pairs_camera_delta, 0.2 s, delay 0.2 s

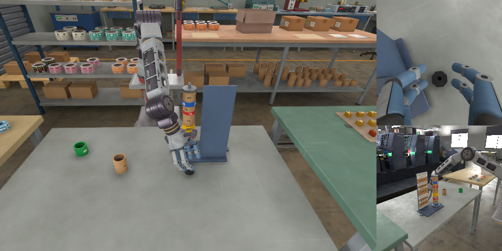R 12 143 811, 44 82 36, -37 53 -77, 51, tips 19 -33 147, 18 33 147, -18 33 147, -18 -33 147. Base. Camera 1368, 2 -82 -57

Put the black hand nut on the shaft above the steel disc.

position x=+3 y=+8 z=+5 rotation rx=-0.1 ry=+0.0 rz=+0.1 grip=+1 thumb thumb_x=+0 thumb_y=+0 thumb_z=+0 index index_x=+0 index_y=+0 index_z=+0 middle middle_x=+0 middle_y=+0 middle_z=+0 ring ring_x=+0 ring_y=+0 ring_z=+0 | base forward=+0 left=+0 turn_left=+0.0
